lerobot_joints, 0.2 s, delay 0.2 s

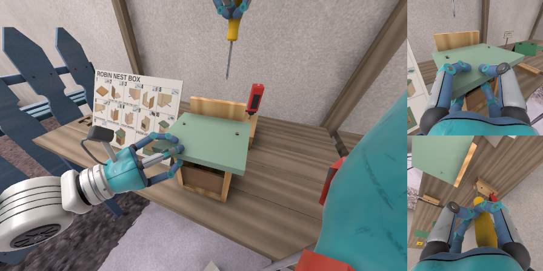R joints 85 82 -66 120 -77 102 -48, 375 -346 1272, -1 -16 -99, 25 -96 16, 18, tips 0 1 110, 7 0 118, 0 32 124, -8 0 118. L joints 65 15 -107 78 -127 -36 -33, 334 -155 1046, -11 -99 -2, -71 7 70, 17, tips 0 17 121, 19 0 122, 0 -13 123, -13 0 122. Torso joints 641. Base. Head -42 38. Camera 140 -58 1248, 59 -53 -62, -67 -74 0
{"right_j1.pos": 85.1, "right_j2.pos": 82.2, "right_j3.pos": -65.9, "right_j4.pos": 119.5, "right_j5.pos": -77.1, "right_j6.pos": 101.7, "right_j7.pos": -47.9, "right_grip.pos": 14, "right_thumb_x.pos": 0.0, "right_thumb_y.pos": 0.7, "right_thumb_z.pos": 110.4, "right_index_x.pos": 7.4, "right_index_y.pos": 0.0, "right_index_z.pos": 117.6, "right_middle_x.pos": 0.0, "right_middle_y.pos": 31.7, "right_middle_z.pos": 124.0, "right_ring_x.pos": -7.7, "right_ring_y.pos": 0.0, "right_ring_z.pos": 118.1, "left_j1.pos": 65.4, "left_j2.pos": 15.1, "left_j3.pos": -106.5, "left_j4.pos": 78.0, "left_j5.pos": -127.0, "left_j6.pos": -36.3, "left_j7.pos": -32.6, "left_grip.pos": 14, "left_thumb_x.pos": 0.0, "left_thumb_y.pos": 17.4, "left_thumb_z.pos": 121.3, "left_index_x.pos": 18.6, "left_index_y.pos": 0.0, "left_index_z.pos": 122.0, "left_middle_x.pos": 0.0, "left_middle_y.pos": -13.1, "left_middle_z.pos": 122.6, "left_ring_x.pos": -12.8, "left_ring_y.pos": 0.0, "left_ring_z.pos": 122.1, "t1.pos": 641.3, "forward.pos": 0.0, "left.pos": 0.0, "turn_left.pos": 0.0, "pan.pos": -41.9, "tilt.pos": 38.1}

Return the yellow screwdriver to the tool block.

{"right_j1.pos": 77.9, "right_j2.pos": 94.7, "right_j3.pos": -69.3, "right_j4.pos": 119.2, "right_j5.pos": -83.1, "right_j6.pos": 95.3, "right_j7.pos": -62.9, "right_grip.pos": 2, "right_thumb_x.pos": 0.0, "right_thumb_y.pos": 15.7, "right_thumb_z.pos": 97.5, "right_index_x.pos": -27.6, "right_index_y.pos": 0.0, "right_index_z.pos": 75.8, "right_middle_x.pos": 0.0, "right_middle_y.pos": -28.3, "right_middle_z.pos": 64.0, "right_ring_x.pos": 28.1, "right_ring_y.pos": 0.0, "right_ring_z.pos": 74.5, "left_j1.pos": 65.2, "left_j2.pos": 15.0, "left_j3.pos": -106.5, "left_j4.pos": 77.7, "left_j5.pos": -127.1, "left_j6.pos": -37.1, "left_j7.pos": -32.2, "left_grip.pos": 2, "left_thumb_x.pos": 0.0, "left_thumb_y.pos": -17.5, "left_thumb_z.pos": 89.3, "left_index_x.pos": -27.3, "left_index_y.pos": 0.0, "left_index_z.pos": 69.0, "left_middle_x.pos": 0.0, "left_middle_y.pos": 32.0, "left_middle_z.pos": 64.5, "left_ring_x.pos": 30.3, "left_ring_y.pos": 0.0, "left_ring_z.pos": 67.1, "t1.pos": 640.5, "forward.pos": 0.2, "left.pos": 0.0, "turn_left.pos": 0.0, "pan.pos": -41.8, "tilt.pos": 38.1}
